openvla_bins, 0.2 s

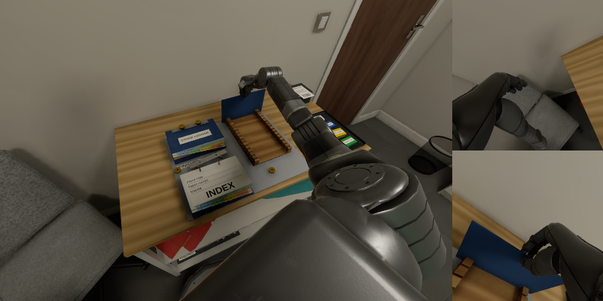R 87 -267 881, -10 45 89, -39 -84 38, 0, tips 15 41 124, 23 54 125, 5 54 125, -10 40 63, -21 39 56. L -465 -39 319, 0 64 77, 62 61 -50, 96, tips 15 12 123, 21 -106 124, 4 -106 125, -13 -107 122, -28 -104 102. Base. Head -38 50. Camera 662, 0 -64 -77

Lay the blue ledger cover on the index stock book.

127 127 128 128 128 128 0 128 128 128 128 128 128 128 128 128 128 128 127 128 127 127 128 128 128 128 128 128 255 128 128 128 128 128 128 128 128 128 128 128 128 128 128 128 128 128 128 128 128
